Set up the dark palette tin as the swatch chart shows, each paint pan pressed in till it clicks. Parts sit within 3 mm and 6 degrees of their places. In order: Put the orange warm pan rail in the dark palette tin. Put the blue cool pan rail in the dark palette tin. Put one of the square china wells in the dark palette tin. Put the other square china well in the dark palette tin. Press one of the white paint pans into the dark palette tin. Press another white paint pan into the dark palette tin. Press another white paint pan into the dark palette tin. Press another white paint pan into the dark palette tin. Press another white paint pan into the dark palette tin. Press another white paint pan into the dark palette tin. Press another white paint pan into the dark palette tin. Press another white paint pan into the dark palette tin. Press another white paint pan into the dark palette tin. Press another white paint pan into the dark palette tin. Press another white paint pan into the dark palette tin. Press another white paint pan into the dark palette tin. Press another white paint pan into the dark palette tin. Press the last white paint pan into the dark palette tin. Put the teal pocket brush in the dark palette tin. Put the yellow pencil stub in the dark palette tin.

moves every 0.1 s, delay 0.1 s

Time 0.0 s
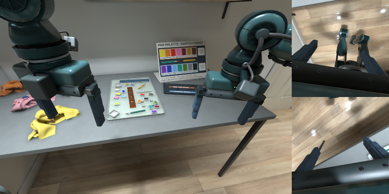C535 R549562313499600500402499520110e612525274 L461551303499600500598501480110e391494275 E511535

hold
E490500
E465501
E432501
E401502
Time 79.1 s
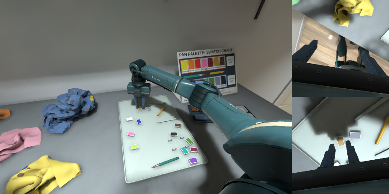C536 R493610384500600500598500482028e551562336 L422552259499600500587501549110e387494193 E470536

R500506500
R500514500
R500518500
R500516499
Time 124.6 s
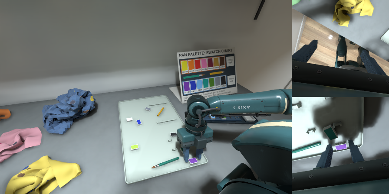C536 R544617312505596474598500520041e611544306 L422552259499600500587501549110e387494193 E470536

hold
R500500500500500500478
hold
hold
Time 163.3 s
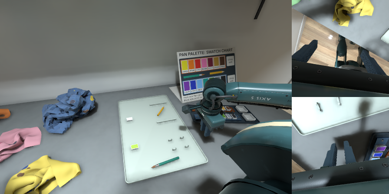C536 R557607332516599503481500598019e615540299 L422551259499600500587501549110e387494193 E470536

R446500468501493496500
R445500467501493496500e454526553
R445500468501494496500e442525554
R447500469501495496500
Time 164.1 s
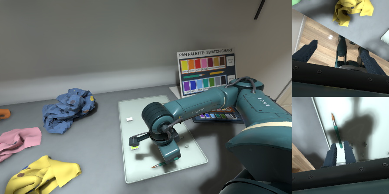C536 R519608309524597509467500594019e576554333 L422552259499600500587501549110e387494193 E470536

R499500500500500500500
hold
hold
R500506500e500499500
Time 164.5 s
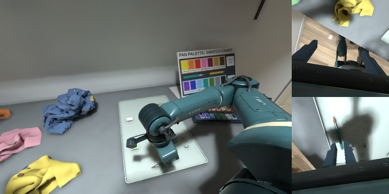C536 R519608309525597509467500594019e575554333 L422552259499600500587501549110e387494193 E470536

R500512499500501500500e498497501
R500516499500502500500e499499501
R500517499
R500515500
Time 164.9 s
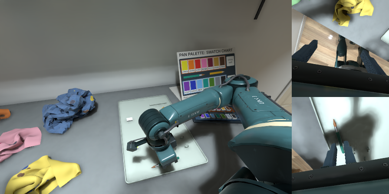C536 R519614309525596508468500595019e574554333 L422552259499600500587501549110e387494193 E470536

R500511500
R500506500
hold
hold
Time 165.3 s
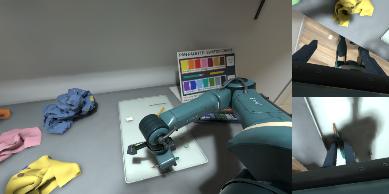C536 R519617309525597508468500595019e574556333 L422552259499600500587501549110e387494193 E470536

R500500500500501500481
hold
hold
hold
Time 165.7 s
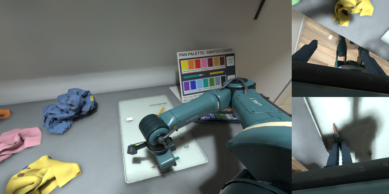C536 R519617309525597508469500595008e574556333 L422552259499600500587501549110e387494193 E470536

hold
hold
R500492500
R501483501500501500500
R507478507500509500500
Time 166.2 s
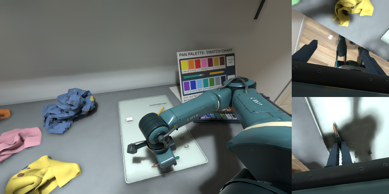C536 R519613309525597508470500595008e575554333 L422552259499600500587501549110e387494193 E470536

R514478513500519500500
R521486519500527500500
R525494523500532500500
R525499524500535500500
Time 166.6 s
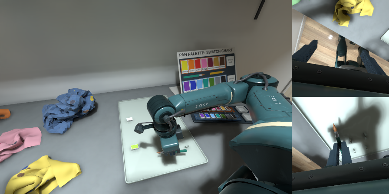C536 R527607317526597498506500600008e587549327 L422552259499600500587501549110e387494193 E470536

R524500522500535500500
R523500521500535500500
R522500521500535499500
R520500521501535499500
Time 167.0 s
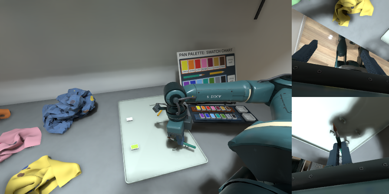C536 R537607326521597485556501583008e599547319 L422552259499600500587501549110e387494193 E470536

R519500521501535500500
R519500520500535500500
R519501520500534500500
R519500521501534500500
